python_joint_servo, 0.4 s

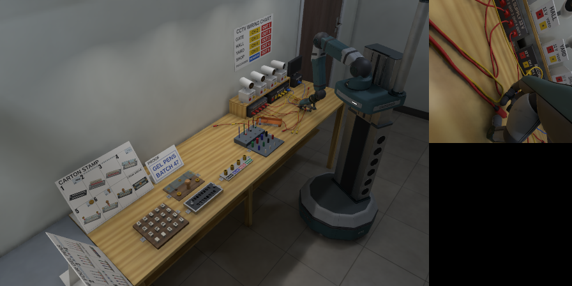R joints 85 72 123 -58 -34, 92 -406 -1, -32 -20 -93, 53 -85 0, 13, tips 17 27 106, 18 67 108, 6 44 74. Torso joints 778. Base. Camera 1374 1298 1243, -25 -77 -59, -93 35 -6
arm.servo_j([1.476, 1.260, 2.148, -1.004, -0.594])
arm.gripper.move(0.013)
arm.move_thumb(0.017, 0.027, 0.106)
arm.move_index(0.018, 0.067, 0.108)
arm.move_middle(0.006, 0.044, 0.074)
torso.move(0.778)
base.move(0.000, 0.000, 0.000)

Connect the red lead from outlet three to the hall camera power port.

arm.servo_j([1.474, 1.265, 2.145, -1.006, -0.594])
arm.gripper.move(0.009)
arm.move_thumb(0.017, 0.032, 0.106)
arm.move_index(0.017, 0.063, 0.108)
arm.move_middle(0.006, 0.044, 0.075)
